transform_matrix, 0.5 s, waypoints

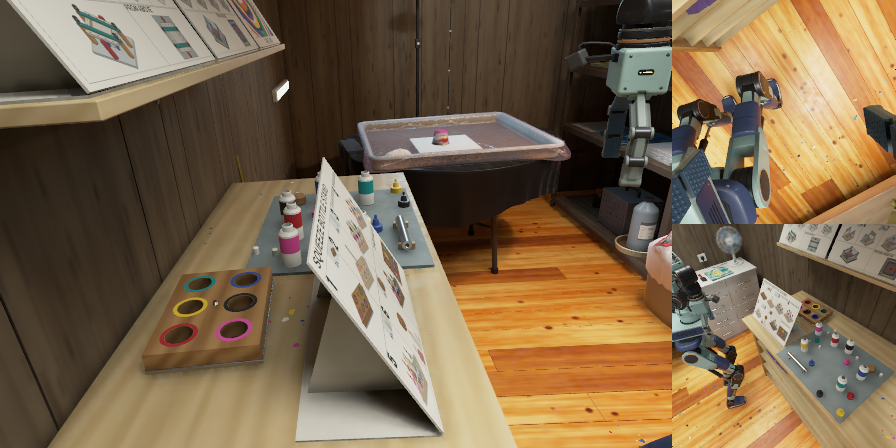R 196 -279 1104, 0 0 -100, 0 -100 0, 138. Base. Camera 367 509 1342, 34 -85 -40, -94 -34 -7
matrix: 1.000 0.000 0.000 0.196 0.000 -1.000 -0.001 -0.279 0.000 0.001 -1.000 1.104; gripper: 0.138
base: 0.000 0.000 0.000

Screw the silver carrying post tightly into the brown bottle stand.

matrix: 1.000 0.000 0.000 0.196 0.000 -1.000 0.000 -0.279 0.000 0.000 -1.000 1.104
base: 0.046 -0.085 0.107
